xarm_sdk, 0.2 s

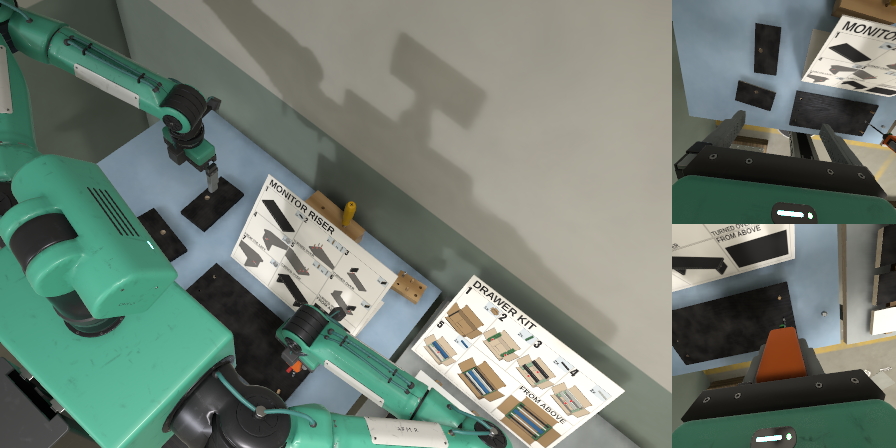R 303 -186 202, 0 0 -100, -5 -100 0, 42. L 419 247 379, 0 0 -100, -1 -100 0, 110. Base. Camera 12 -323 1378, 45 21 -86, 63 -77 14
right.set_servo_cartesian([302.5, -186.4, 201.7, 179.9, -0.3, -3.0])
right.set_gripper_position(324)
left.set_servo_cartesian([418.9, 247.2, 378.8, 179.8, -0.1, -0.5])
left.set_gripper_position(850)
base.move(0.0, 0.0, 0.0)

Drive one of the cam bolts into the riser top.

right.set_servo_cartesian([302.8, -186.8, 204.2, 180.1, -0.3, -3.2])
right.set_gripper_position(246)
left.set_servo_cartesian([418.8, 247.3, 379.0, 179.8, -0.1, -0.5])
base.move(0.0, -0.1, 0.0)
